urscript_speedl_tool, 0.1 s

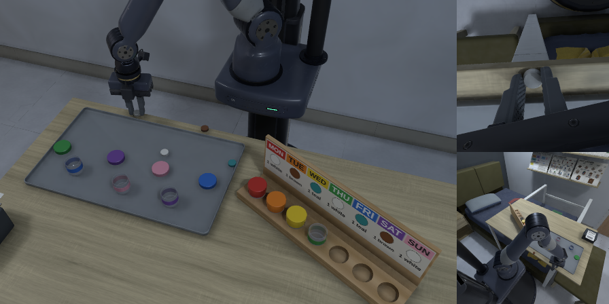R -279 855 952, 0 100 -1, 100 0 -9, 21. Base. Camera 871, -1 74 68, 100 1 0

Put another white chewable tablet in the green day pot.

speedl(in_tool([-0.001, -0.001, -0.103, 0.00, 0.00, 0.00]), a=5)
rq_move(213)
set_base([0.000, 0.000, 0.00])
